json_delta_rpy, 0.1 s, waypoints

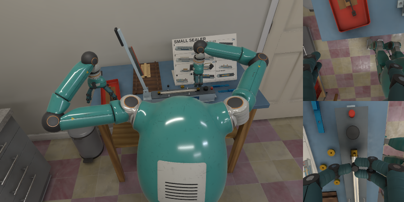R 403 -92 108, -3 1 -100, -99 -15 3, 4, tips 0 -11 129, 12 10 130, -12 9 130. L 183 404 173, 0 0 -100, 0 -100 0, 126, tips 0 75 145, 12 -74 147, -12 -74 147. Base. Camera -555 18 826, 74 13 -66, 11 -99 -8

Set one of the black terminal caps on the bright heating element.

{"right": {"position": {"x": -0.1, "y": -0.3, "z": -0.1}, "rotation": {"roll": 0.1, "pitch": 0.0, "yaw": 0.0}, "grip": 0.00, "thumb": {"thumb_x": 0.0, "thumb_y": 2.5, "thumb_z": -1.2}, "index": {"index_x": 0.0, "index_y": -2.6, "index_z": -0.8}, "middle": {"middle_x": 0.0, "middle_y": -0.5, "middle_z": 0.1}}, "left": {"position": {"x": -0.5, "y": 0.0, "z": 0.3}}, "base": {"forward": -0.1, "left": -0.1, "turn_left": 0.0}}
